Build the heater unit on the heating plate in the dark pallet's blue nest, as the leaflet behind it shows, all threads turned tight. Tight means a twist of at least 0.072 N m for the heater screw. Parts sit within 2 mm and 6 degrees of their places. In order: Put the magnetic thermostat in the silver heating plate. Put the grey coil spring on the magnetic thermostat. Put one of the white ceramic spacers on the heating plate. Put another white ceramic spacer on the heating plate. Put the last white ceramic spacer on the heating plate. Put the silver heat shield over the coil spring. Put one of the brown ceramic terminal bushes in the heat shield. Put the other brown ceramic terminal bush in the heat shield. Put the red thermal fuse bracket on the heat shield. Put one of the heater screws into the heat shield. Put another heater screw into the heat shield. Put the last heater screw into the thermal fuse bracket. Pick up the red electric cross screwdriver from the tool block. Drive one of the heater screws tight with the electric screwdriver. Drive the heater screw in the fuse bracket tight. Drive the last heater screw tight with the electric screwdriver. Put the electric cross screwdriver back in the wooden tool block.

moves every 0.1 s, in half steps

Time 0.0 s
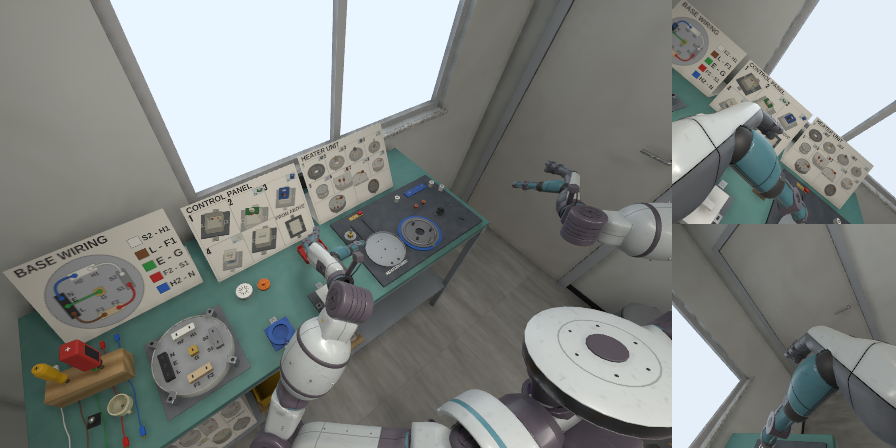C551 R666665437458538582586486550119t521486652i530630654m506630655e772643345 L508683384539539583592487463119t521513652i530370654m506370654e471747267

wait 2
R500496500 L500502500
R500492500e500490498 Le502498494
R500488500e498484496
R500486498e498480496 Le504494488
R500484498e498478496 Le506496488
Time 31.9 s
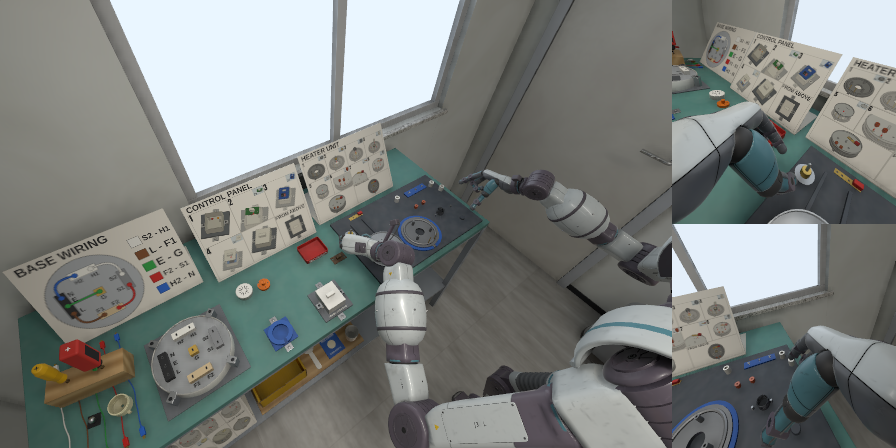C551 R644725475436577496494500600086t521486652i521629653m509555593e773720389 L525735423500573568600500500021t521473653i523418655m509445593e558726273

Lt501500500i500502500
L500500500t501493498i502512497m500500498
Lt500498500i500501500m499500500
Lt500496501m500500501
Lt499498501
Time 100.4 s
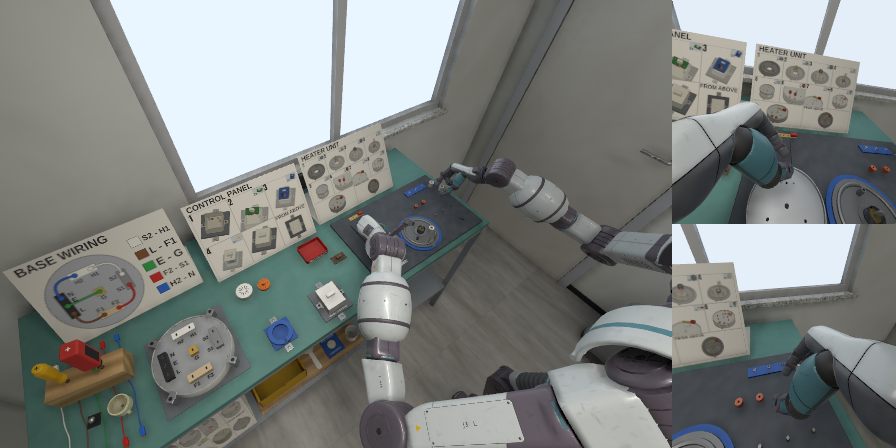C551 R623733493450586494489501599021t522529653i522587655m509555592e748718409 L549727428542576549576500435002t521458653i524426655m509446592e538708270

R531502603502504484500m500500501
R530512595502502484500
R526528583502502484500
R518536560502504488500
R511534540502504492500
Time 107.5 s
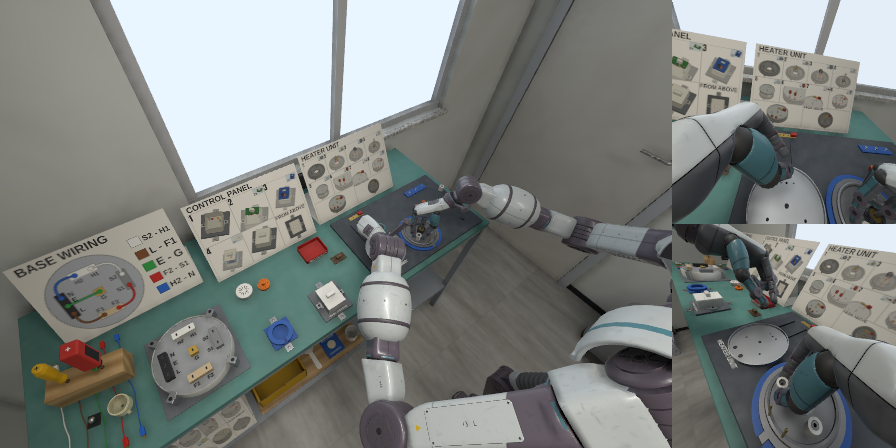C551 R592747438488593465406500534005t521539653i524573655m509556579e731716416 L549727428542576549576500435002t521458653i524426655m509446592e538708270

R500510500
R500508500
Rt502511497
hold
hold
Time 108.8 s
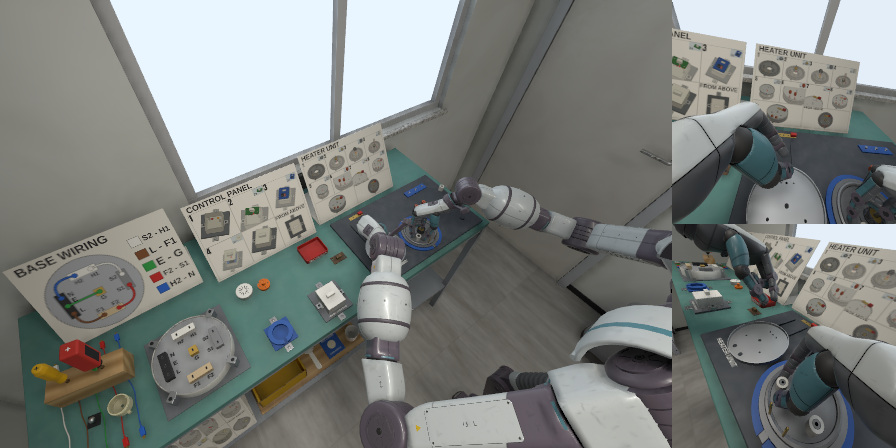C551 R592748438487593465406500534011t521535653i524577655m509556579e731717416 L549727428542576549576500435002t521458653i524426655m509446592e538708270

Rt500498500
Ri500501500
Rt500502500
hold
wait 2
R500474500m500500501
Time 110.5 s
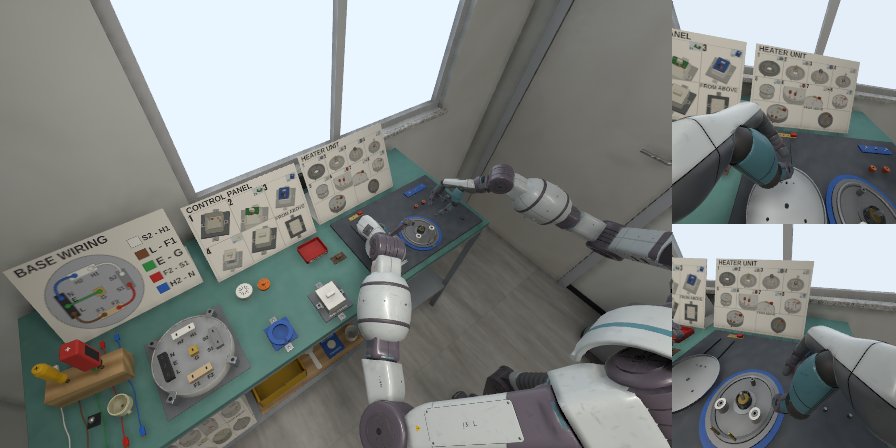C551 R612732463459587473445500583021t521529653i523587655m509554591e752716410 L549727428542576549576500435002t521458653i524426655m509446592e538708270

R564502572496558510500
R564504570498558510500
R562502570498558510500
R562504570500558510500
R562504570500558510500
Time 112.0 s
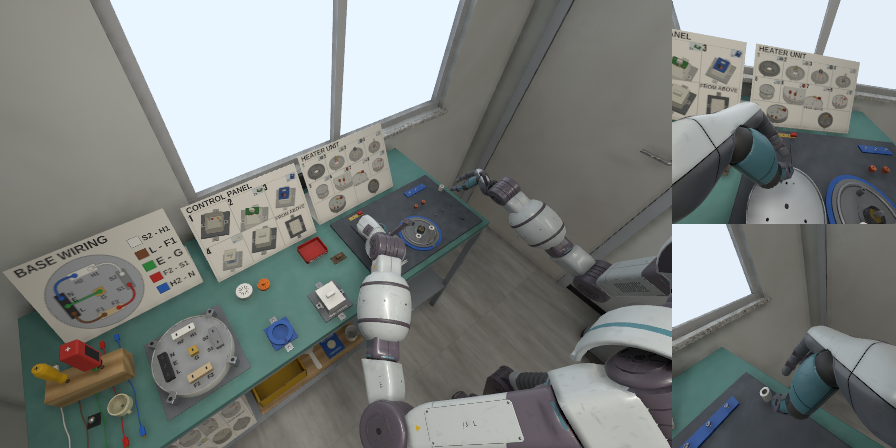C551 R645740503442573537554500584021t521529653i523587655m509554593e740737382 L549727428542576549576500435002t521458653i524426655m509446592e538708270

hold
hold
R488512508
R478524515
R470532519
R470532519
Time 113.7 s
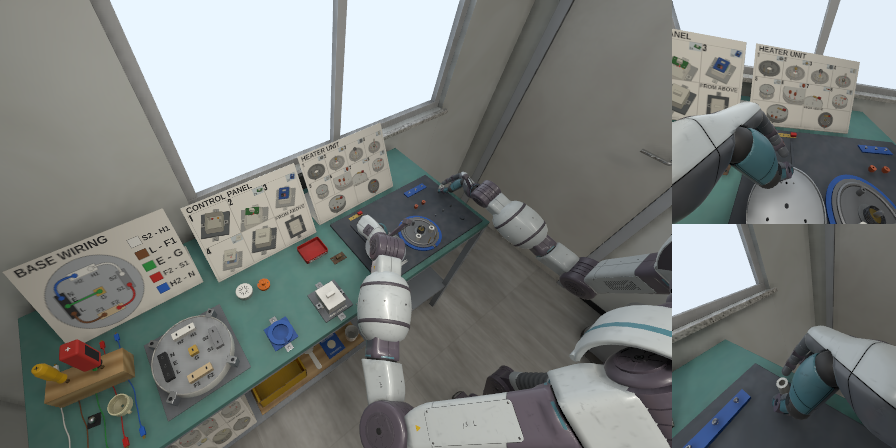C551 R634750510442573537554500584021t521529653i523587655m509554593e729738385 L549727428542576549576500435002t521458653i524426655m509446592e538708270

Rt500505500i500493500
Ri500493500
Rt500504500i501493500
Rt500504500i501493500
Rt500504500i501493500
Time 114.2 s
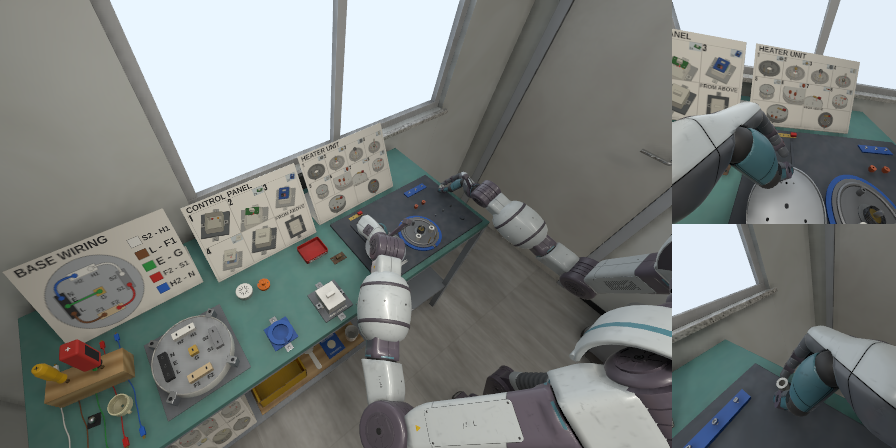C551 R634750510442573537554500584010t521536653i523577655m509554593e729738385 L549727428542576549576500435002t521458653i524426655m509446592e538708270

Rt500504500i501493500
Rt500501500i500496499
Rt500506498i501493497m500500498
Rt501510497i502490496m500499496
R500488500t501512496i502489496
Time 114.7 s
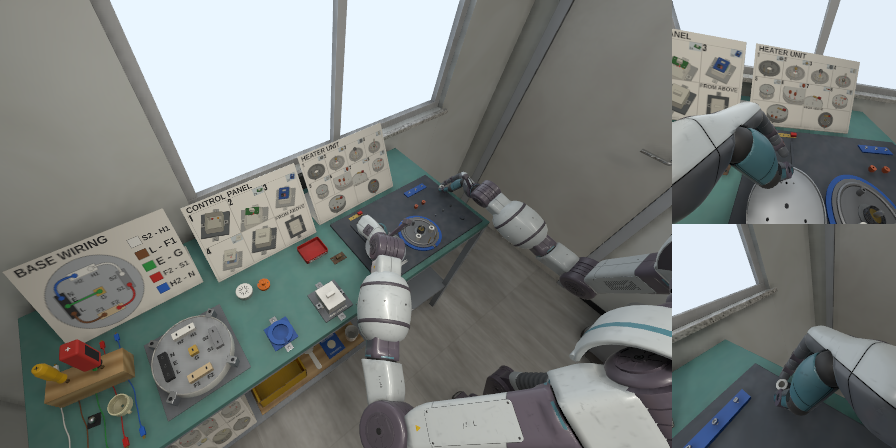C551 R634750510442573537554500584006t521537653i524573655m509554591e729738385 L549727428542576549576500435002t521458653i524426655m509446592e538708270

R500464500t502512497i502489497m500500496
R494436494m500500496
R483420480m500500496e492492518
R465430457500496498500i501488496m500500496
R448458437500494498500
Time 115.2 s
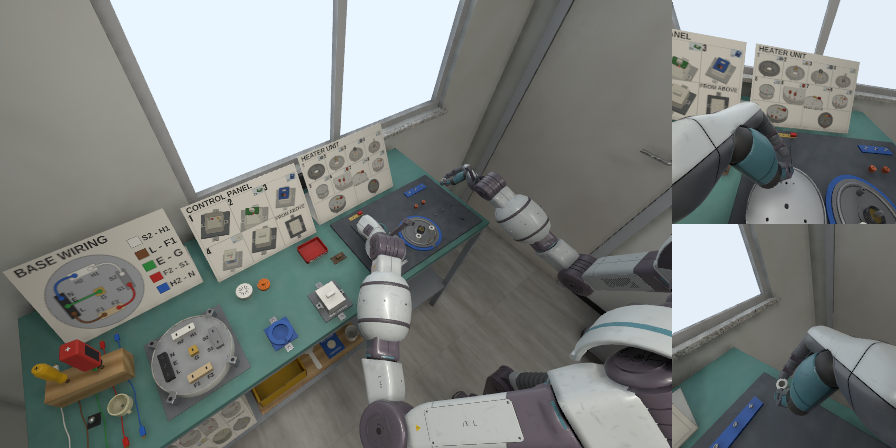C551 R631735506442573537553500585005t521538653i524573655m509554585e727737388 L549727428542576549576500435002t521458653i524426655m509446592e538708270

R436486420500492500500m500500496e475516473
R432496416500492500500e475516467
R434496416500494500500e473516467
R434498416500494500500m500501498e469516465
R434504416498492500500e471516465
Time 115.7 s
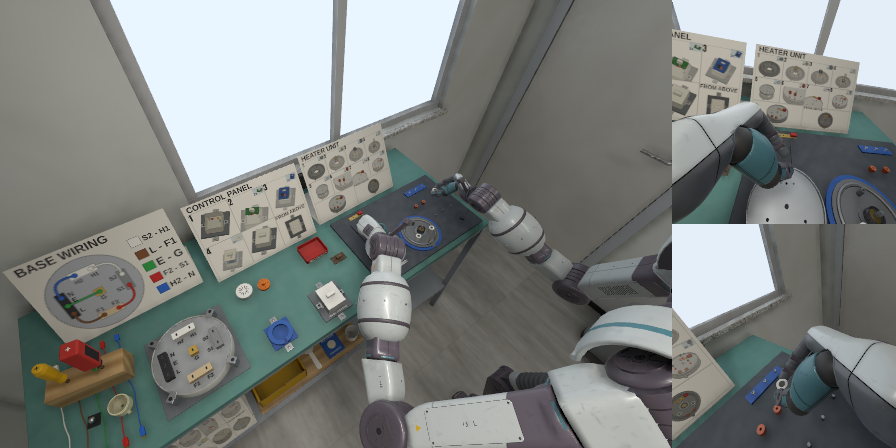C551 R615734484441573533548499588005t521538653i524573655m509554580e720741380 L549727428542576549576500435002t521458653i524426655m509446592e538708270

R434500416500492500500e469514467
R434498416500492500500t503511497m500501499e471510473
R434500416500492500500e488500498
R436502420498492502500e490498504
R442510428498494500500e488500500
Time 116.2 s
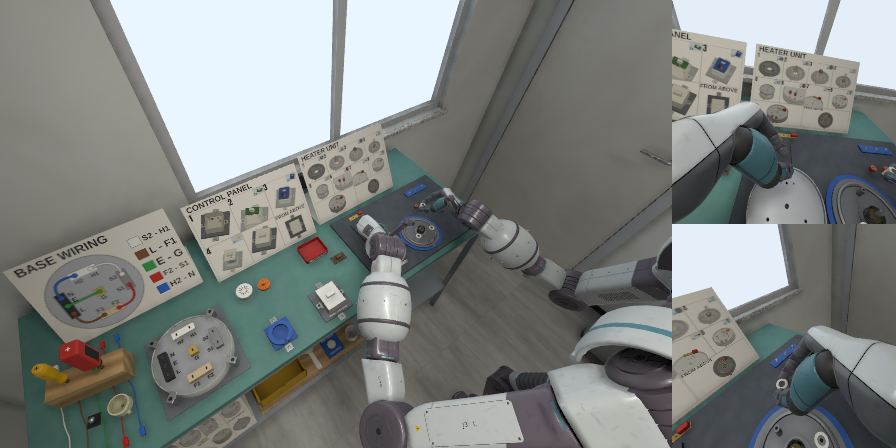C551 R598733463438573530542499591006t521538653i524573655m509555579e715743375 L548726428542576549576500435002t521458653i524426655m509446592e538708270

R455524443498494500500e494502496
R475532469e506502496
R492532488e510502494
R500520498
hold
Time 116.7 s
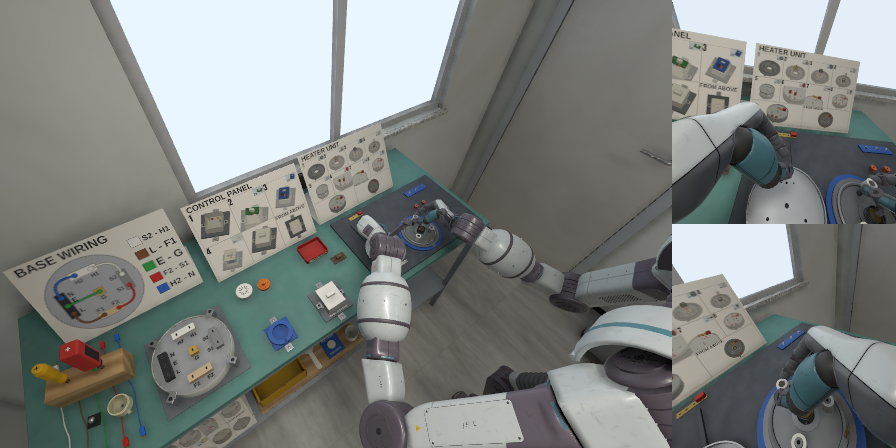C551 R592740455438573528540500592006t521538653i524573655m509555579e714743374 L549727428542576549576500435002t521458653i524426655m509446592e538708270

hold
hold
R500502500
R502506502
R502510504
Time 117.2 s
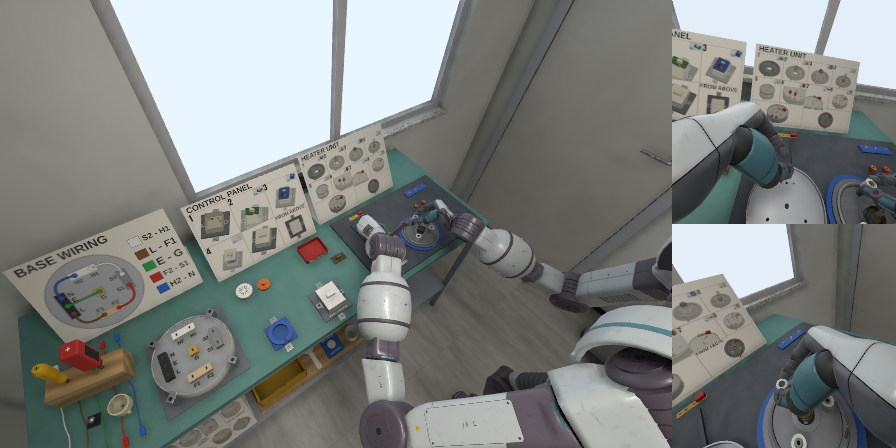C551 R592740455438573528540500592006t521538653i524573655m509555579e715743374 L549727428542576549576500435002t521458653i524426655m509446592e538708270

R502512502
R500512500
R500512500
R500512500
R502512500
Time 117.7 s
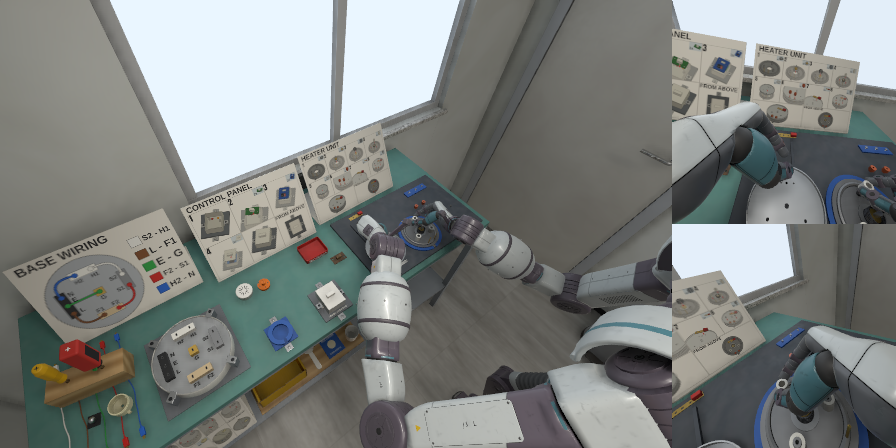C551 R592743455438573528540500592006t521538653i524573655m509555579e715744373 L549727428542576549576500435002t521458653i524426655m509446592e538708270

R500512500t504511498
R500512500
R500512500
R500512500
R500512500
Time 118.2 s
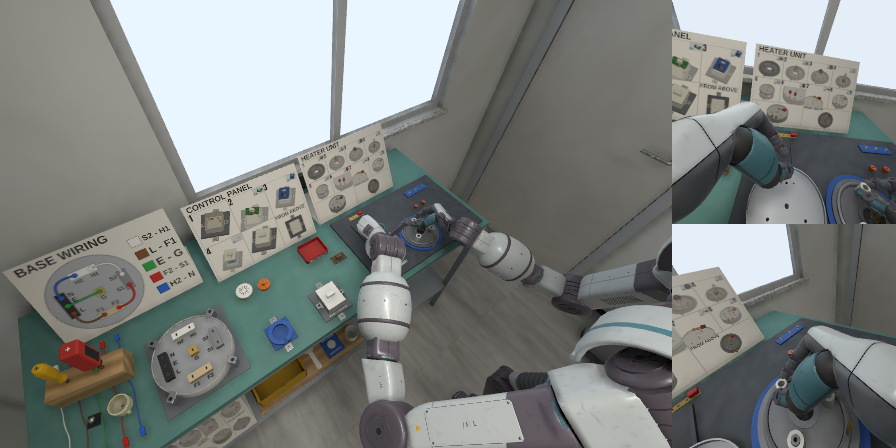C551 R592746455438573528540500592006t523538653i524573655m509555579e716744372 L549727428542576549576500435002t521458653i524426655m509446592e538708270

R500512500
R500510500e506498502
hold
hold
hold
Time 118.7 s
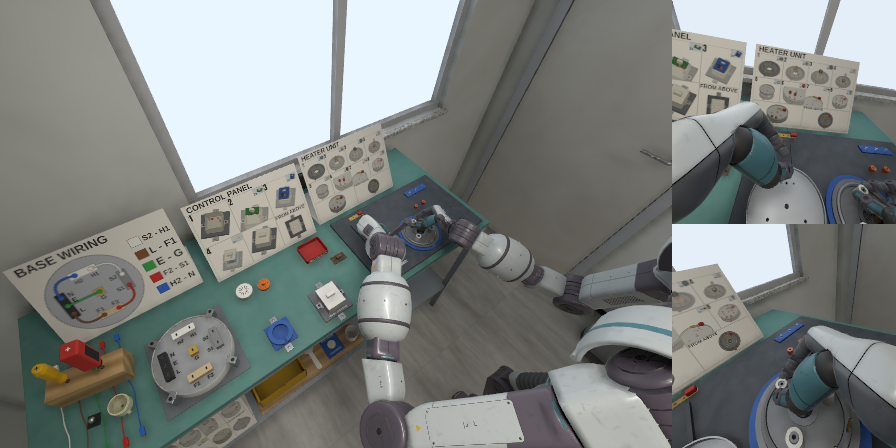C551 R592748455438573528540500592006t523538653i524573655m509555579e717744372 L549727428542576549576500435002t521458653i524426655m509446592e538708270

hold
Rt500507498i501493498
Rt500502500i500498500
Rt500499500i500501500
hold
Rt500499500i500501500
Rt500499500i500501500
Rt500496500i499504500
Rt500496500
Rt500498500i499504500m500500502
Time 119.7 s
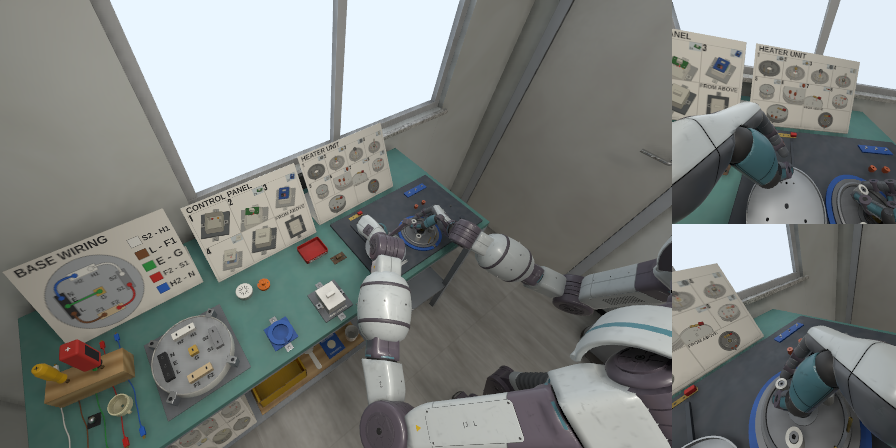C551 R592748455438573528540500592013t523533653i523578655m509555579e717744372 L549727428542576549576500435002t521458653i524426655m509446592e538708270

Rt500501500i500503500m500497505
Rt499502500m500499508
Rt499502500m500500505
Rm500500503
Rm500500503
hold
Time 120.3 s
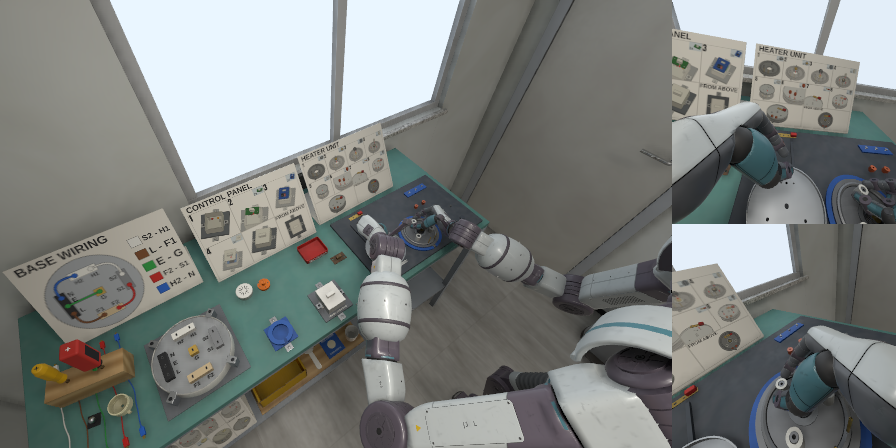C551 R592748455438573528540500592012t522535653i523581655m509554588e717744372 L549727428542576549576500435002t521458653i524426655m509446592e538708270

Rm500500503 Lt500501501i500498501
Rm499500503 Lt500515503i499480501m499497509
Lt498539502i500450496m498479532
Rm500501503 Lt497566489i500431483m496435546
Lt500564480i505438476m498411529
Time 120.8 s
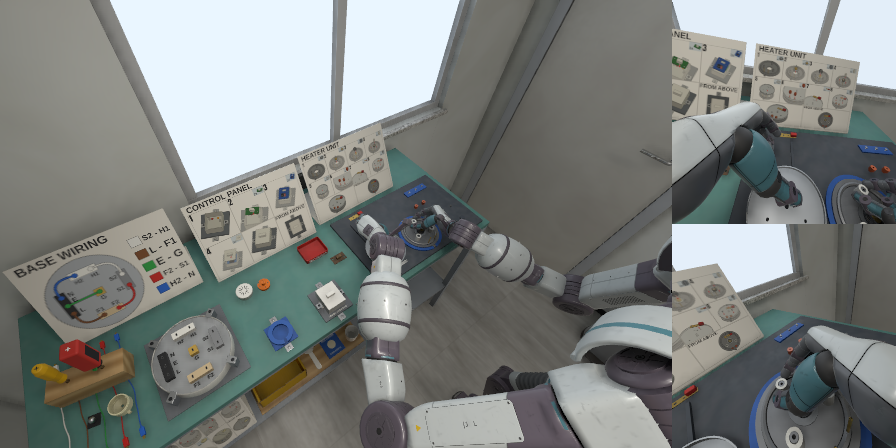C551 R592748455438573528540500592013t522535653i523581655m509554592e717744372 L549727428542576549576500435105t519510652i523365646m506405638e538708270

Lt499545478i504464480m499418504
Lt500522484i506485489
Lt502508492m501482493
Lt502504495
hold
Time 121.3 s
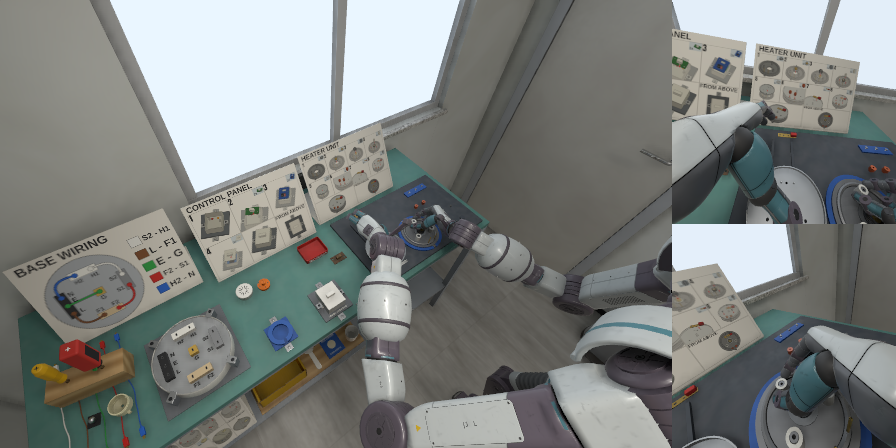C551 R592748455438573528540500592013t522535653i523581655m509555593e717744372 L549727428542576549576500435119t521544631i530341631m506340632e538708270

R500492500 L502502500498502502500t500498501i500502502m500502502
R500468500 L504504500494512506500i500501501m500501501
R504442502 L506506500490522512500t500499500i499500500
R520420509500496498500e503490532 L508506500488532516500t500499500i499500500m500501500
R542420519500490498500e533484545 L512510500486536518500t500497502i500502502m500502501
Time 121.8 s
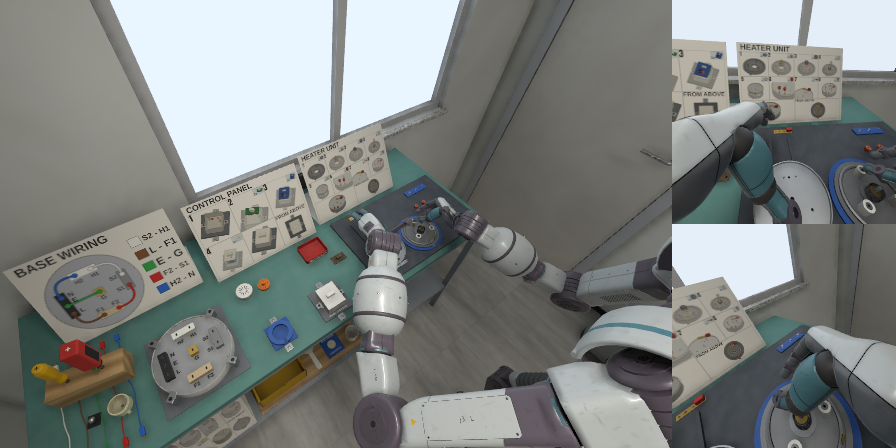C551 R594736456437573527538499592013t522535653i523581655m509555593e716743374 L550729427542583536563501423119t521541632i529342632m506341633e534703272

R573440532500482498500e577478552 L512510502485536520500t501499501
R595468540498476498500e615470549 L514510502487538522500m500501501
R607484545498472496500e637460545 L516512500489538524500t500501499
R607484545498472498500e641448544 L514508498491536524500
R607488543498472498500 L514510498491536524500
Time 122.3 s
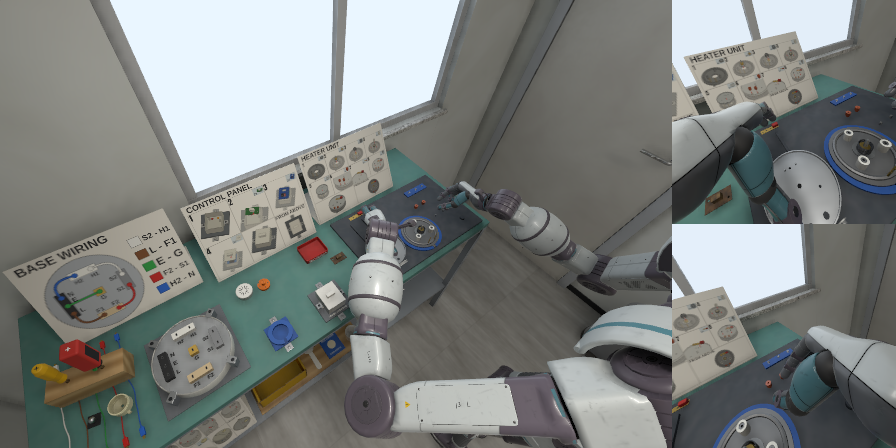C551 R618728466435575512518499598013t522535653i523581655m509555593e743734387 L553732427532594515535503406119t521541632i530344633m506343634e529695279

R607492543498472496500 L514514496491536524500
R605490545498472496500 L514510498495536524500
R599488543498474498500e627414529 L516510498497538524500
R579492534500480500500e601424523 L516512498497538524500
R555494521500486500500e570444514 L516512496499536524500
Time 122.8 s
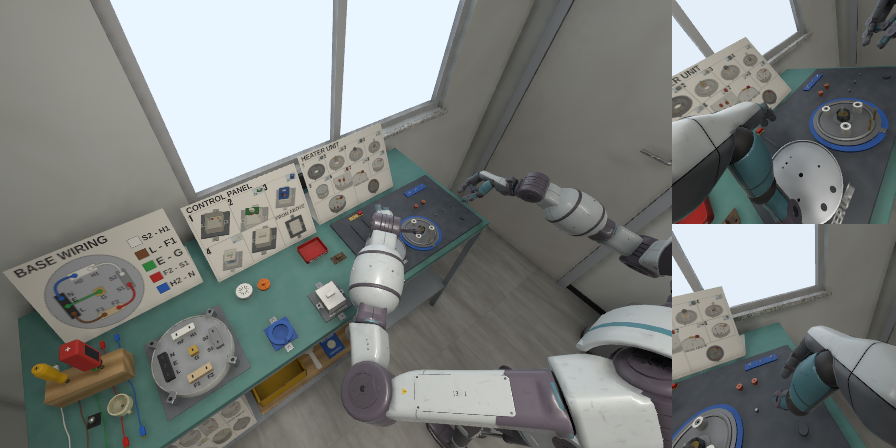C551 R642726475436577499497500600013t522535653i523581655m509555593e774716394 L556735426513599504501503400119t521541632i530344633m506343634e526691285

R528498511 L514514494501536524500
L514512494503534522500
L510510496504530518500
L508508496504522514500
hold
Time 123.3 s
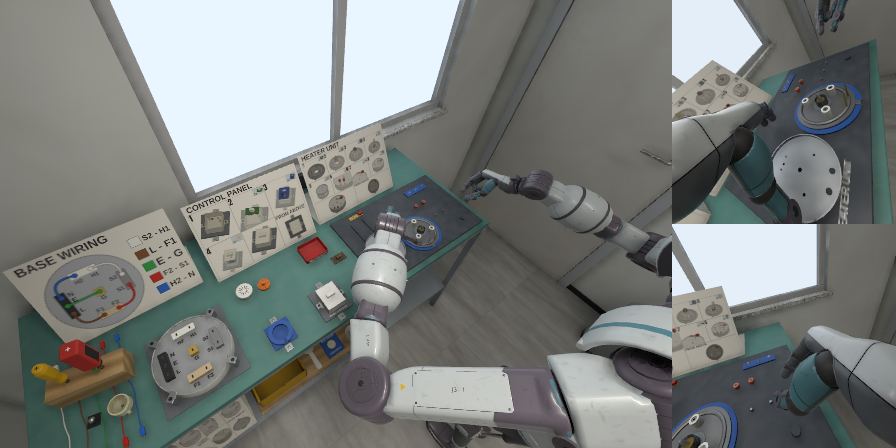C551 R644726476436577497496500600013t522535653i523581655m509555593e778712395 L559738425497600505475504403119t521541632i530344634m506343634e525689286

hold
L500500500
hold
L500506500
L500524500
L500540500
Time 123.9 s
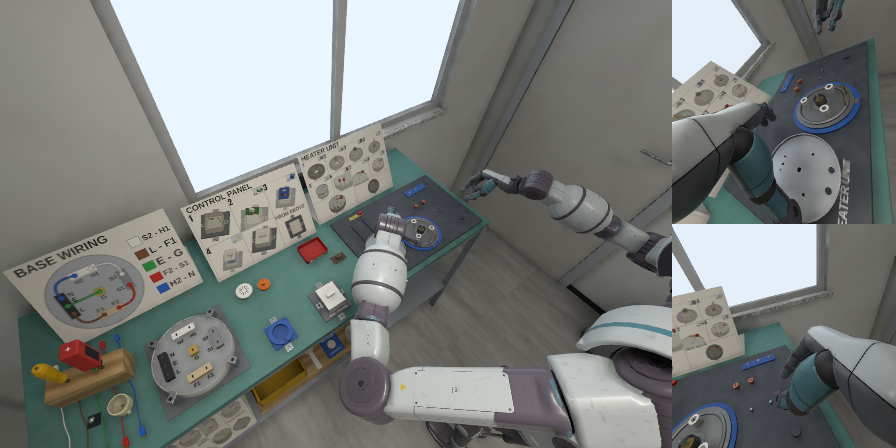C551 R644726476436577497496500600013t522535653i523581655m509555593e778712395 L559740425497600505475504403119t521541632i530344633m506343634e526689286

L500548500
R500500500 L500542502
L500538500
L500532500
L500526500
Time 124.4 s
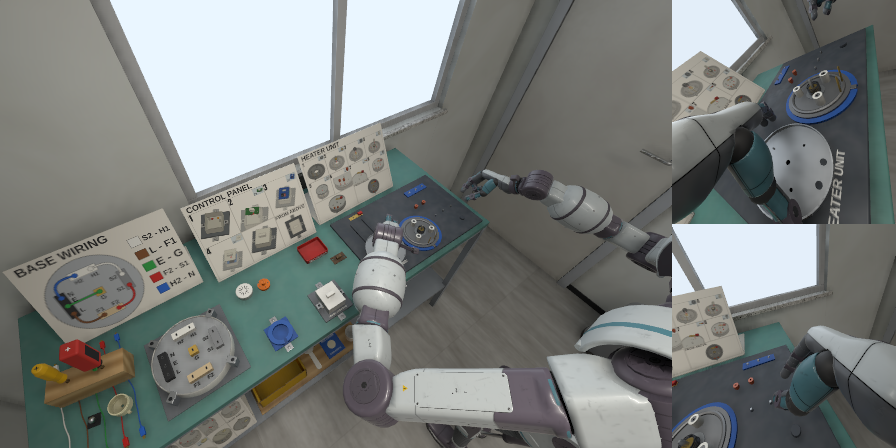C551 R644726476436577497496500600013t522535653i523581655m509555593e778712395 L559750425497600505475504403119t521541632i530344634m506343634e528693285

L500522500
hold
L500506500
hold
hold
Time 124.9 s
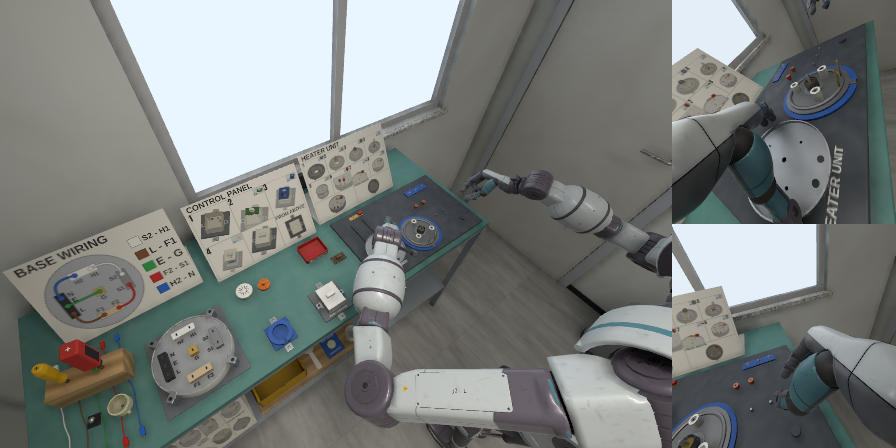C551 R644726476436577497496500600013t522535653i523581655m509555593e778712395 L559753425497600505475504403119t521541632i530344634m506343634e529695285

Lt501498502i500502502m500501502
Lt501495506i500505505m500505505
Lt500491509i500509508m500508508
Lt500489509i500510509m500510509
Lt500490507i500508507m500511509
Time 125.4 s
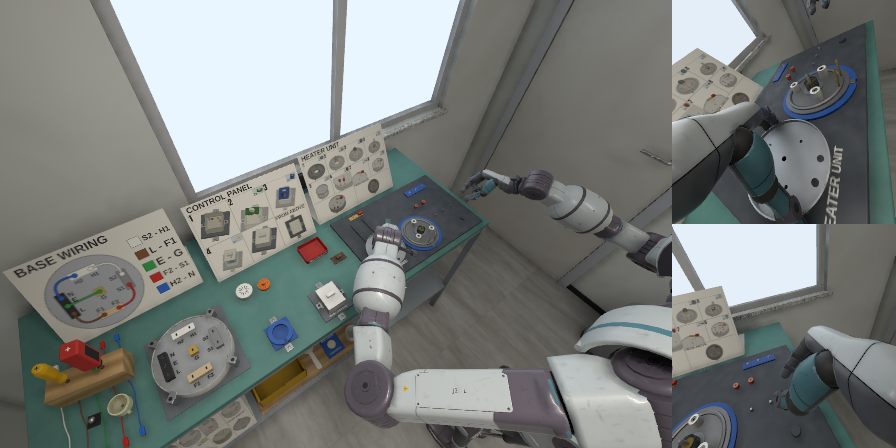C551 R644726476436577497496500600013t522535653i523581655m509555593e778712395 L559753425497600505475504403119t521532641i530353643m506352643e529695285

Lt501500502i500505504m500505504
Lt500505496i500504502m500501500
Lt500501498i500506502m500501499
Lt500497500m500501500
Lt500494503i500506503m500503501
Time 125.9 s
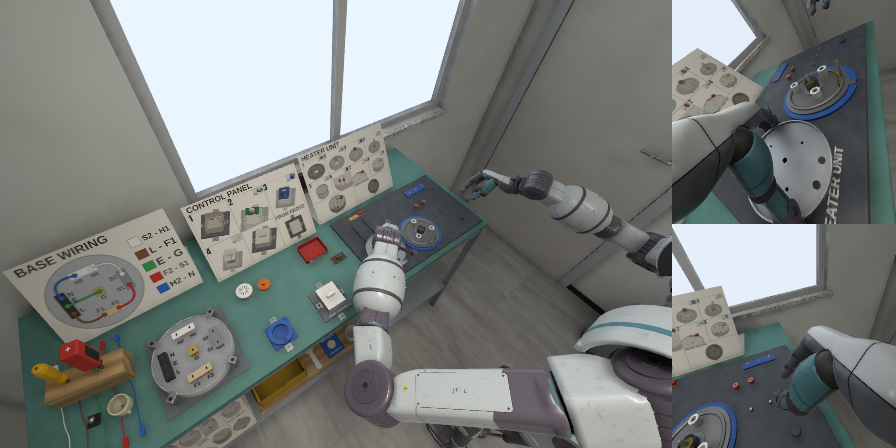C551 R644726476436577497496500600013t522535653i523581655m509555593e778712395 L559753425497600505475504403119t522534640i530356645m506356645e529695285

Li500506503
Lt500495503i500507504
Lt499493504i500510505m500504502
L500500500t499494503i499512505m500505502
L500498500t499493503i499513505
L500496500m500505502
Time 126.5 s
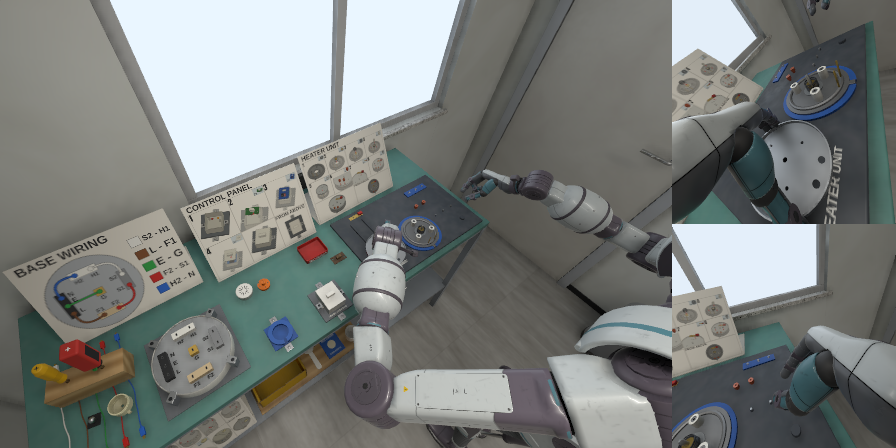C551 R644726476436577497496500600013t522535653i523581655m509555593e778712395 L559753424497600505475505403119t522531642i530356645m506357647e529695285

L500494502t499492503i499514505m500506502
L500492502
L500490500t499492503m500507501
L500484500t499493503i500514505e492486502
L500462500t498494502i500513505
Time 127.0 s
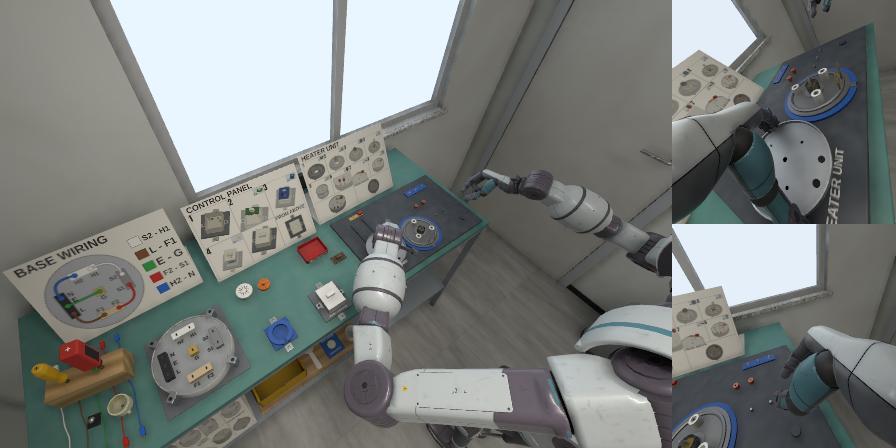C551 R644726476436577497496500600013t522535653i523581655m509555593e778712395 L559751425497600505475504403119t522530643i530356645m506357647e528693285

L506438504498500498500m500506502
L526428515t498495502
L549438529496500496500
L577462546494500496500m501507502
L595484556494498496500
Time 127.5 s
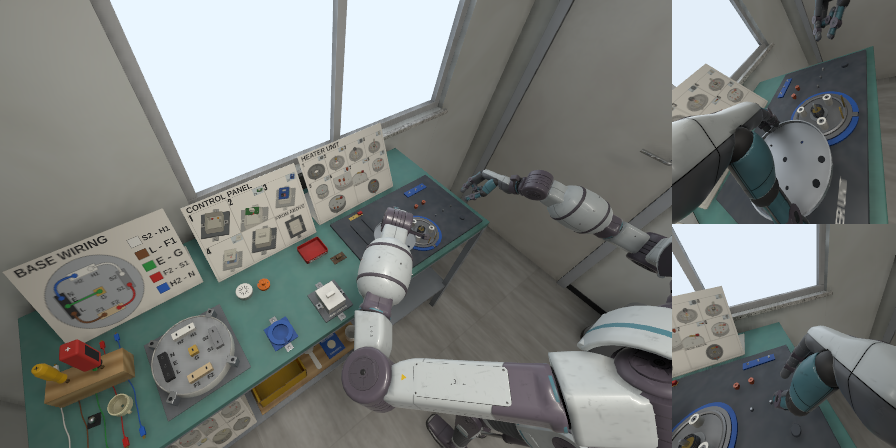C551 R644726476436577497496500600013t522535653i523581655m509555593e778712395 L568737430500600503476503403119t522530643i530356645m506357647e528690294

L604496561496498498500t498496501i499513505
L603496559t498497501
L601496555500500500500e542514581
L589498548500500500500
L561510534t498498500
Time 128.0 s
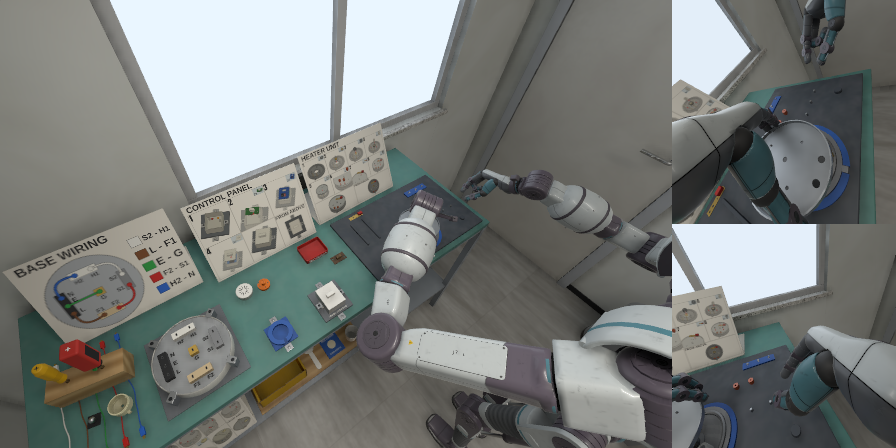C551 R644726476436577497496500600013t522535653i523581655m509555593e778712395 L593736444501600500476501403119t522530643i530356645m506357647e538695315

L534520517
L512516506
Lt498497501i499516506
hold
Li499515506
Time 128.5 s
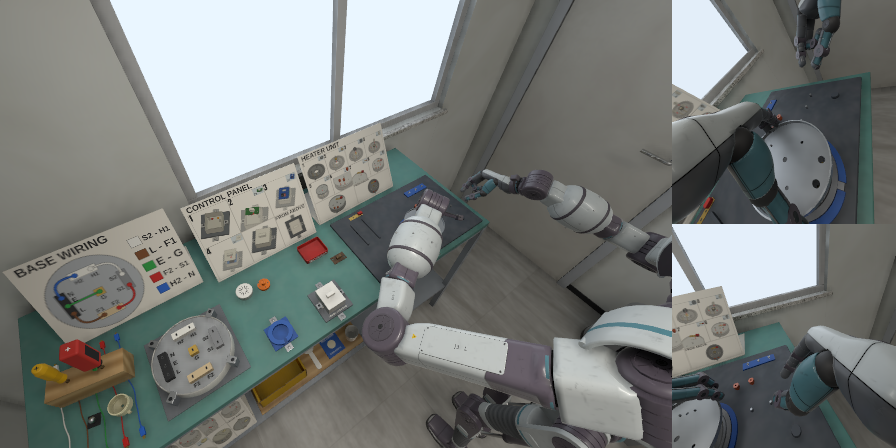C551 R644726476436577497496500600013t522535653i523581655m509555593e778712395 L598739447501600501476501403119t521530643i530356645m506357647e541697318

L500500498i499514506
L496504498502498500500t499498500i499513505m500506501
L494508498502496500500t499499500
L496512498i499512505
L500510500t498499500m500505501
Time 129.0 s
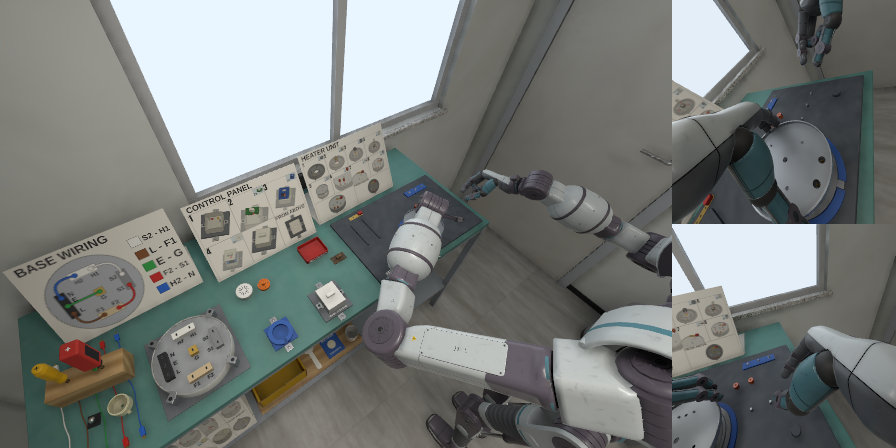C551 R644726476436577497496500600013t522535653i523581655m509555593e778712395 L597740447501600501478502402119t522531642i530356646m506358647e541698317

L500512500i499511504
L500510500
L500512498m501504501
L500510498
L500512498
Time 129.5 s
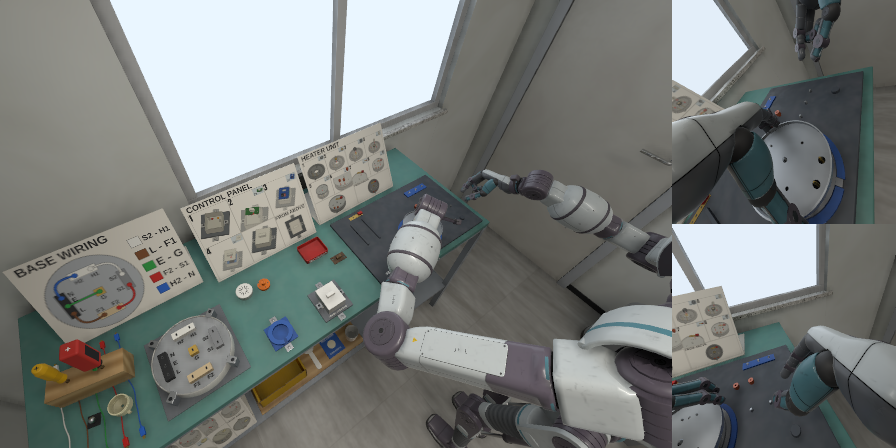C551 R644726476436577497496500600013t522535653i523581655m509555593e778712395 L597743446501600501478502402119t522531642i530356646m506358647e542700316

L500510500
L502512500
L500510500
hold
hold
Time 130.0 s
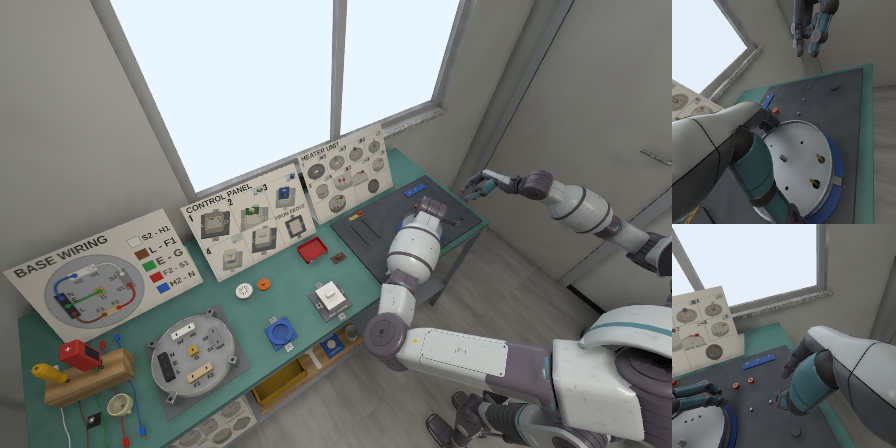C551 R644726476436577497496500600013t522535653i523581655m509555593e778712395 L597746446501600501478502402119t522531642i530356646m506357647e542701316

L500500500
hold
L500498502
hold
L500500502
L500502500
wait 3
Lt500499500i500508503m500503501
Lt500499500i500503501m500501500
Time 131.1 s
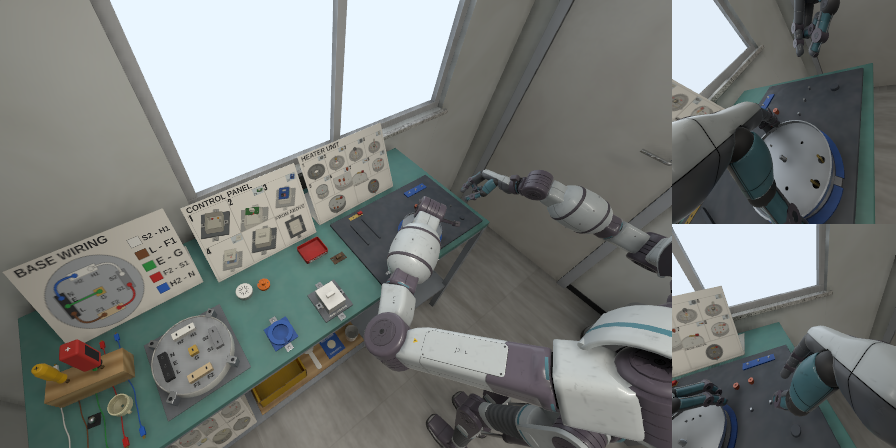C551 R644726476436577497496500600013t522535653i523581655m509555593e778712395 L597746447501600501478502402119t522531641i530355645m506357647e543701316

Lt500501500i500499500m500500499
Lm500499500
Lt500502499i500500499m500499499
Lt500502499i500500499
Lt500504497i500498497m500497497
Lt500505494i500492493m500492494
Lt500507491i499490490m500490491
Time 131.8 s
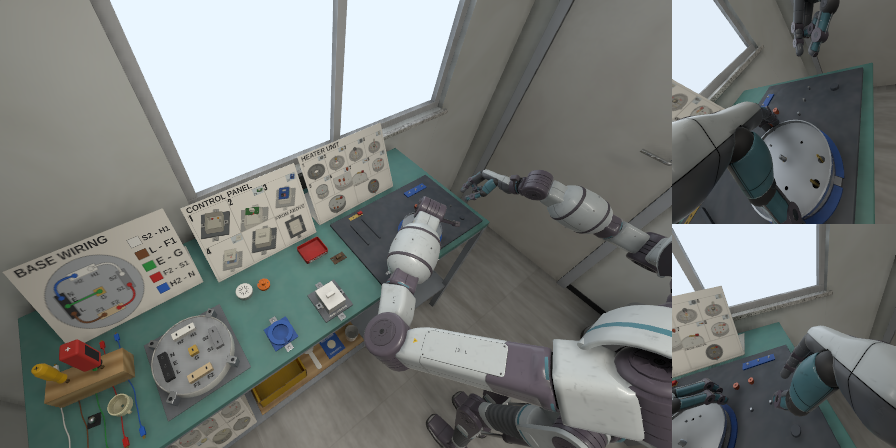C551 R644726476436577497496500600013t522535653i523581655m509555593e778712395 L597746447501600501478501402119t522537638i530351641m506352643e543701316

Lt500506493i499491492m500490491
Lt500503497
Lt500501500
hold
Lt500499500
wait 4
Rt500495501i499507501
